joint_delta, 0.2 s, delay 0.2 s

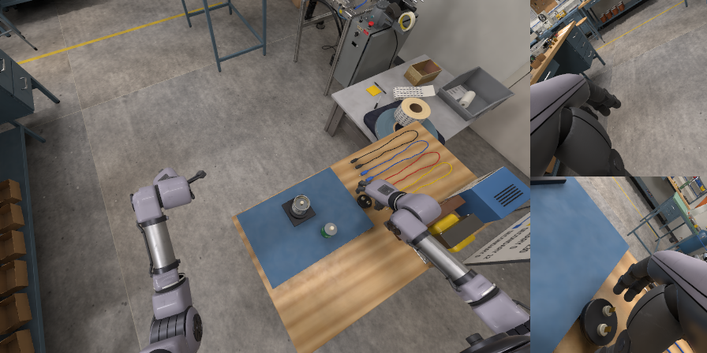R joints -27 45 107 32 -37 -5, 370 -470 43, 7 -18 -98, 95 32 1, 68, tips 15 5 124, 24 88 126, 5 89 125, -11 40 66, -27 38 59. L joints 17 -4 96 159 76 -149, 587 179 124, 8 -2 -100, -85 -52 -6, 96, tips 15 12 123, 26 -105 124, 5 -106 125, -16 -106 122, -40 -102 103. Torso joints 595. Base. Camera 218 -18 826, 41 -12 -90, -29 -96 0

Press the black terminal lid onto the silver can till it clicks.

R528443465474491476501t500499500i500500500m500500500r500500500l500500500 B500500500
